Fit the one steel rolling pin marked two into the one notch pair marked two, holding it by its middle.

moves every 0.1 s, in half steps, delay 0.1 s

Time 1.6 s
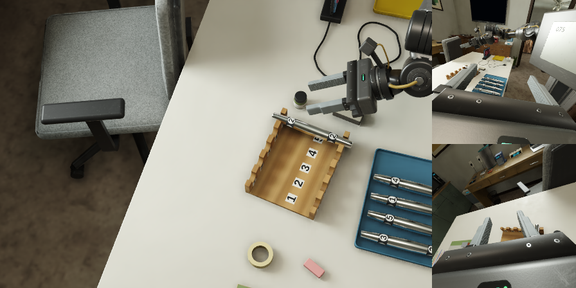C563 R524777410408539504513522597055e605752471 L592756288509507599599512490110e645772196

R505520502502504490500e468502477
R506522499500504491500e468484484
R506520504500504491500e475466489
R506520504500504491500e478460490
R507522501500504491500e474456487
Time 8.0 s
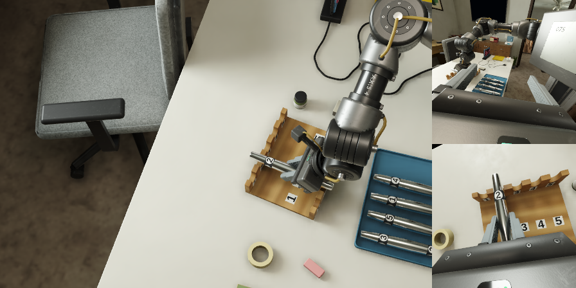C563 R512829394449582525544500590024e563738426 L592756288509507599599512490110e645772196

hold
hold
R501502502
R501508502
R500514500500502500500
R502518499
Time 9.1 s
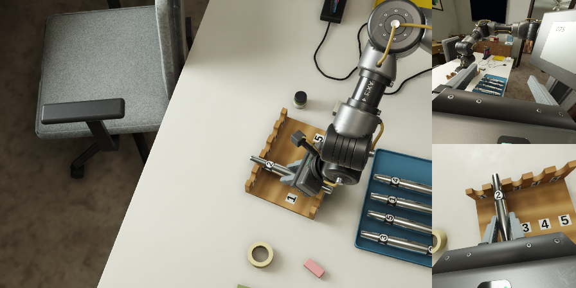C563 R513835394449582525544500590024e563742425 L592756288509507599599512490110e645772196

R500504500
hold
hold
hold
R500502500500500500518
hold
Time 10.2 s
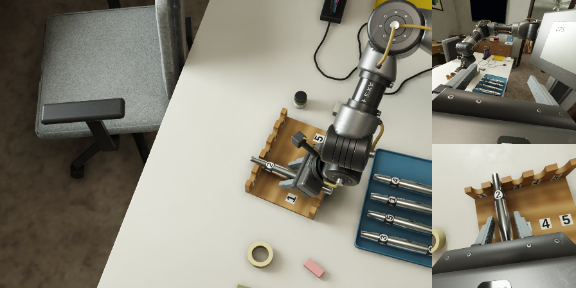C563 R513835394449582525544500590042e563742425 L592756288509507599599512490110e645772196

R515464493
R520450491
R525436488e496454495
R530424484502500499517e493432481
R532416483e496408471
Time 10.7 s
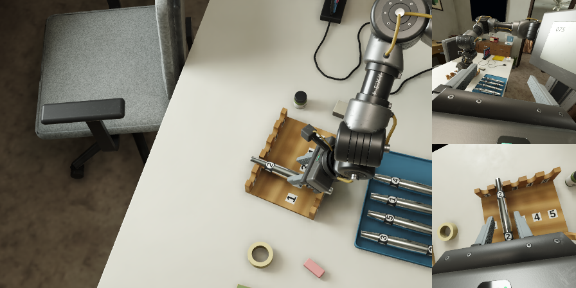C563 R518823391449582525544500590042e563735425 L592756288509507599599512490110e645772196

R528420485502502499527e500406471
R525432488e504420476
R519448493500500500504e507438481
R511466495500500500500
R505482498
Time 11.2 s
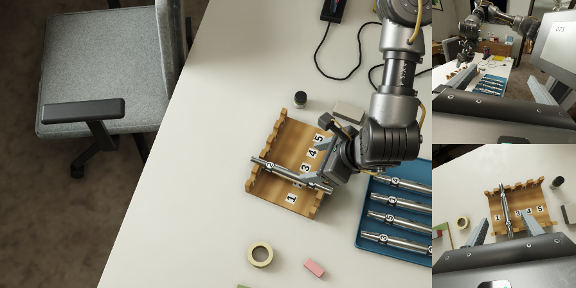C563 R524804388448582525544500590070e563713419 L593756288509507599599512490110e645771196

L500500500
R502498499
hold
hold
hold
hold
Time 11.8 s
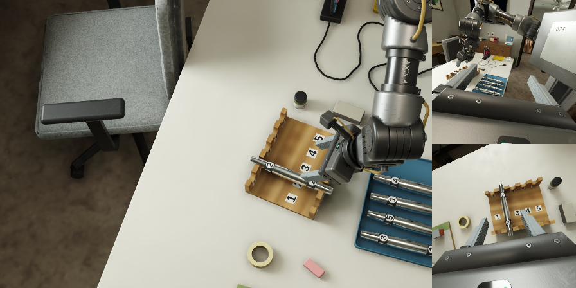C563 R525804388449582525544500590070e564712419 L593756288509507599599512490110e645771196

hold
hold
hold
hold
hold
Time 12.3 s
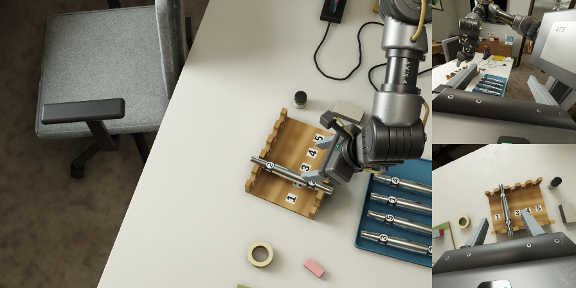C563 R525804388449582525544500590070e564712419 L593756288509507599599512490110e645771196

done
